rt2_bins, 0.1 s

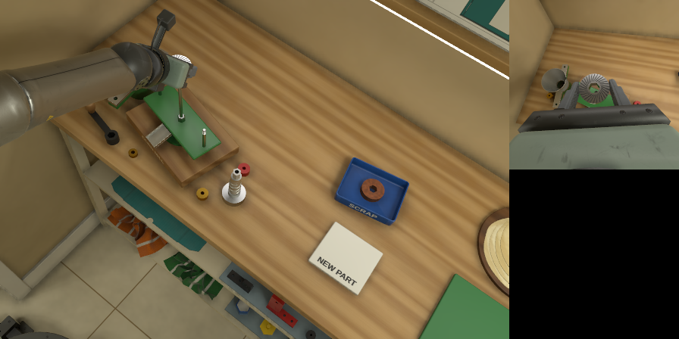R 714 -5 267, 69 17 -71, 24 -97 0, 55. Base. Camera 225 -475 1052, 44 23 -87, 60 -79 10

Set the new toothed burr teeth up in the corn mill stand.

0 128 127 119 128 128 128 150 128 128 128
